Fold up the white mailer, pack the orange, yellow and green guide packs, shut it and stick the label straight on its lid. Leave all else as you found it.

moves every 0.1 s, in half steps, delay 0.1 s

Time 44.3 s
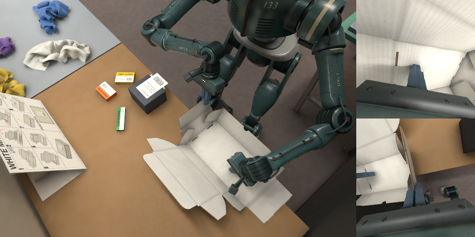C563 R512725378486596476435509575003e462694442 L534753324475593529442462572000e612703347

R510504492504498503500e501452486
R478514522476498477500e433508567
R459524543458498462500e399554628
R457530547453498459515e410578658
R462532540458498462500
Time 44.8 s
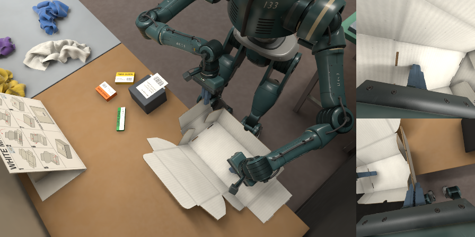C563 R510726381495594465436524573003e458687444 L534753324475593529442462572000e612703347

R467530533463500467528
R476514528474500475500
R482494529483500485519
R486470532491500492500
R487456536
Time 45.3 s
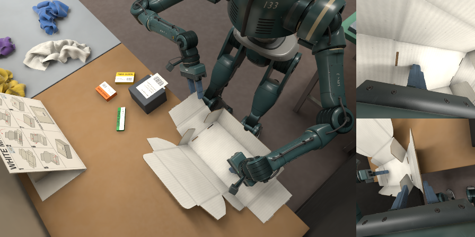C563 R503728391516580442445556562040e447697479 L534753324475593529442462572000e612703347

R491466525
hold
hold
hold
hold
R501492494501482506500 L506510499
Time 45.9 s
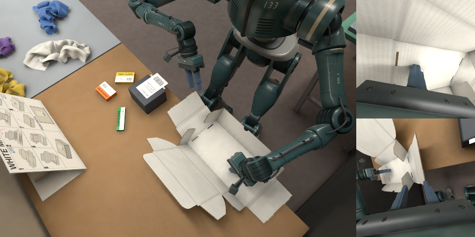C563 R502723395516580442445556562040e445695482 L534753324475593529441462572000e612703347

R506484489501464514500 L507500497
R510480479502452521500 L509488496
R513482472503446525506 L507476493
R514486460502444525500 L503468493
R516492448502444525511 L502468490498498502500
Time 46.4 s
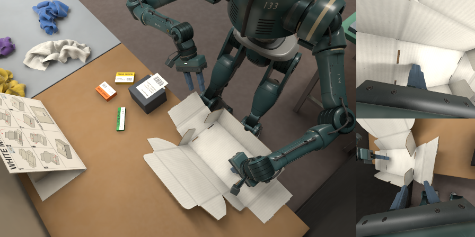C563 R504719390523584451418544538046e445690475 L535750323476593529441463571000e613702347

R520500437502444525500 L498470487498496502500
R524504427502444525506 L497472485498496502500
R523508421502444525500e537476409 L493474482495494503500
R523510419502444525510e545472409 L490476480493492505500
R523512421502444525500 L488480479493492505500
